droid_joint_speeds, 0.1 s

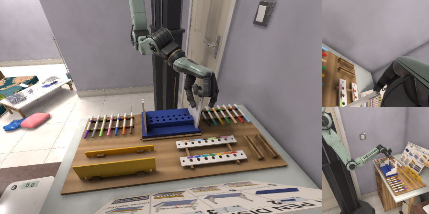R joints -78 9 100 27 -56 -53, 118 620 174, 13 45 -88, -52 79 32, 25, tips 19 26 149, 20 87 150, 8 53 89, -13 48 79. Torso joints 788. Base. Camera 453 913 489, -39 -68 -62, -86 51 -1

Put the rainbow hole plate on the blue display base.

[-0.03, 0.21, -0.35, -0.26, 0.15, 0.75, 0.78, 0.000, 0.000, 0.000, 0.000, 0.000, 0.000, 0.000, 0.000, 0.000, 0.000, 0.000, 0.000, 0.000, 0.000, 0.000, 0.00]
